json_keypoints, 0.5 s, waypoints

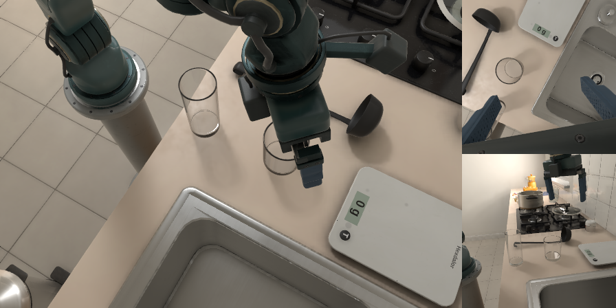R 262 -349 290, 19 -9 -98, -8 -99 7, 110. Camera 142 -522 705, 8 37 -92, 96 -27 -2
{"arm": {"points": [238.8, -338.8, 407.0, 266.9, -284.6, 285.0, 256.2, -413.8, 294.3]}}

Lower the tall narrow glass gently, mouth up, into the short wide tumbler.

{"arm": {"points": [234.8, -318.5, 402.4, 246.5, -267.5, 276.4, 263.8, -395.3, 293.4]}}
